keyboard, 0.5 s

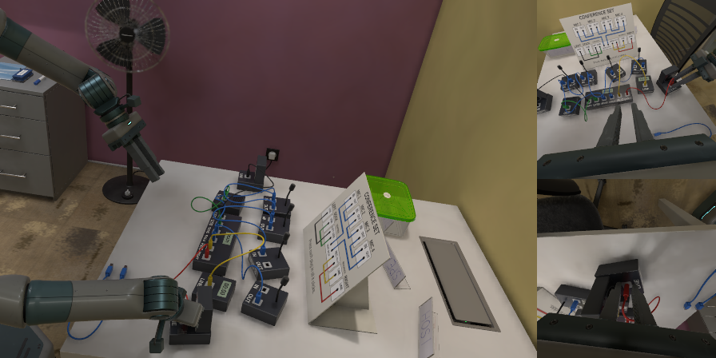R -75 890 789, 14 82 56, -97 0 25, 24. L -206 665 1070, 62 78 -12, -18 0 -98, 23. Base. Camera 949, 8 51 86, 99 -15 0

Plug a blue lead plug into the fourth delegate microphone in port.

R> a4 r27 s16 L> w1
